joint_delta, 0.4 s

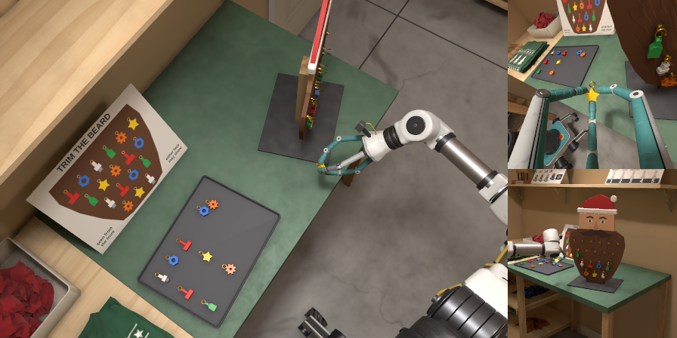R joints -15 60 10 90 -70 65 -112, 484 -370 151, 42 65 -63, 22 -74 -63, 23, tips 0 -18 198, 14 9 199, -17 10 199. Torso joints 500. Base. Camera 195 87 1415, 31 -23 -93, -66 -75 -3

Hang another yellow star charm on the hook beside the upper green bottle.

R558447550366550508321485t500508497i487494496m515492495 B500500500
